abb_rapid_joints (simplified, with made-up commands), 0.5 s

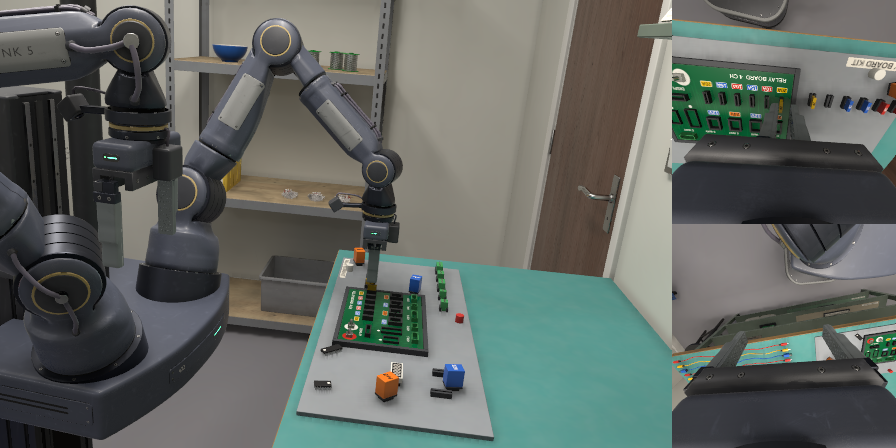R joints -35 -26 -11 115 -23 99 24, 219 -261 282, 0 0 -100, 0 100 0, 110. L joints 1 23 -8 109 -23 48 13, 423 280 60, 0 0 -100, -10 99 0, 16. Torso joints 501. Base. Camera 571 -862 526, -19 93 -30, 97 22 7
T_ROB_R: MoveAbsJ [-35.3,-26.4,-10.6,115.5,-22.9,99.1,24.2], v10, fine, tool0;
T_ROB_R: g_MoveTo 110.0;
T_ROB_L: MoveAbsJ [1.2,23.1,-7.6,108.7,-22.8,47.8,13.2], v10, fine, tool0;
T_ROB_L: g_MoveTo 16.1;
Set_torso [500.8];
Set_base [0.0,0.0,0.0];

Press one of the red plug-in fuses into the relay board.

T_ROB_L: MoveAbsJ [13.1,20.4,-9.6,103.9,-19.8,50.1,-3.9], v200, fine, tool0;
